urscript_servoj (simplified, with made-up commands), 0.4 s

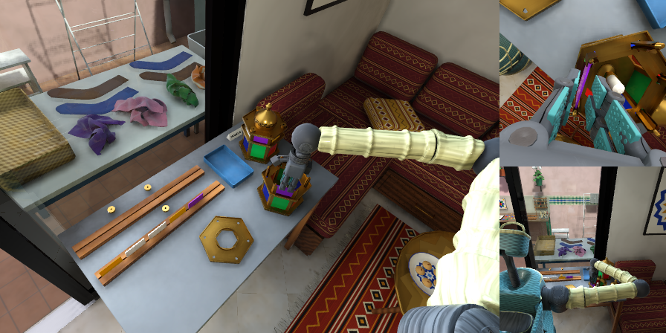R joints 101 82 66 122 -96 -78 3, 557 -459 181, 0 0 -100, 60 -80 0, 20. Torso joints 762. Base. Camera 278 83 948, 42 -48 -77, -63 -76 13
servoj([1.7625, 1.4354, 1.1539, 2.1290, -1.6703, -1.3652, 0.0549])
rq_move(209)
set_torso([0.762])
set_base([0.000, 0.000, 0.0000])

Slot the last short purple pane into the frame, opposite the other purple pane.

servoj([1.7783, 1.4095, 1.2330, 2.1318, -1.6120, -1.4417, 0.0190])
rq_move(211)
set_base([0.000, 0.000, -0.0004])
